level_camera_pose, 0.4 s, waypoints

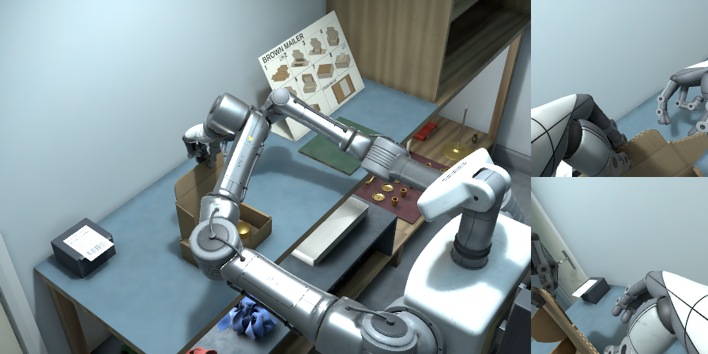R -138 1132 1420, -24 51 -83, -96 2 29, 40, tips 14 23 134, 26 79 136, 7 79 135, -11 43 71. L -177 1053 1325, 2 100 -1, 79 -2 -61, 0, tips 17 -40 134, 24 -53 135, 9 -53 134, -11 -46 60. Base. Camera 1289, -1 64 77, 100 2 0
R465783605476551417404502529040t500500500i500500500m500500500r500500500 L456763581502600499579498439000t500500500i500500500m500500500r500500500 B500500500

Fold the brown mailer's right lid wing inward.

R470783596481550415403502523041t500498501r500500499 L456765581502600498580497439000t503469486i497515493m496514492
